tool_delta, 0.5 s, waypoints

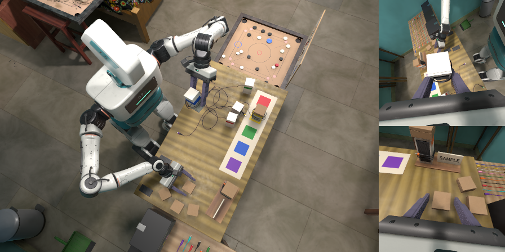R -101 1388 130, 54 77 -34, -53 0 -85, 80. L -34 1027 466, -12 83 -55, -73 30 61, 51. Base. Camera 1416, -7 95 32, 100 7 0

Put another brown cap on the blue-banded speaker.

R497500506500500500492 L501500499500500500490 B500500500
